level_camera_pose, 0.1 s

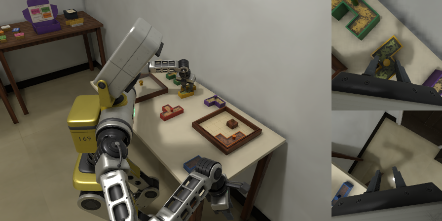R 204 769 457, 41 91 -6, -16 0 -99, 33. L 134 870 1375, 18 91 38, 90 0 -43, 44. Base. Camera 917, 0 61 79, 100 1 0
R551692364541591494484500401033 L533718594518591538590500457044 B500500500

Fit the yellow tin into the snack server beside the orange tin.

L533717594518591538590500457004
